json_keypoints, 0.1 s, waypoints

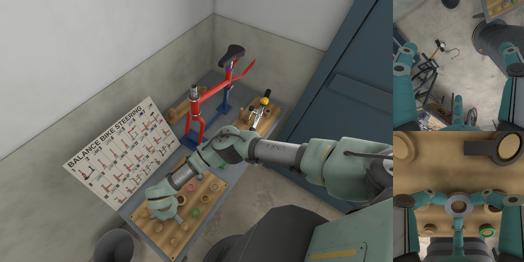R 469 -32 20, 0 0 -100, -56 -83 0, 40, tips 0 -28 132, 24 14 132, -24 13 132. L 408 350 593, 0 0 -100, 0 -100 0, 142, tips 0 82 147, 71 -41 147, -71 -41 147. Base. Camera 246 47 897, 34 -45 -82, -82 -57 -3
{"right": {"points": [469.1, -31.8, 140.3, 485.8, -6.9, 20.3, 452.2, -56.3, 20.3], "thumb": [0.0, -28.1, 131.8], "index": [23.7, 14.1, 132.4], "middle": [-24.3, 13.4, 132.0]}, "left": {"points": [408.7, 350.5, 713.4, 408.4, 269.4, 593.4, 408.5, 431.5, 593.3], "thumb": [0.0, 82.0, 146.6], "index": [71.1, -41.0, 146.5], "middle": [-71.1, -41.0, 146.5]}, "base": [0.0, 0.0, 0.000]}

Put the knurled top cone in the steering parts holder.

{"right": {"points": [469.2, -31.8, 140.6, 481.9, -12.8, 20.6, 456.2, -50.6, 20.6], "thumb": [0.0, -29.0, 131.8], "index": [24.5, 14.0, 132.2], "middle": [-25.2, 13.6, 132.0]}, "left": {"points": [408.6, 350.6, 713.3, 408.4, 269.6, 593.3, 408.5, 431.7, 593.3]}, "base": [-0.5, -0.4, 0.000]}
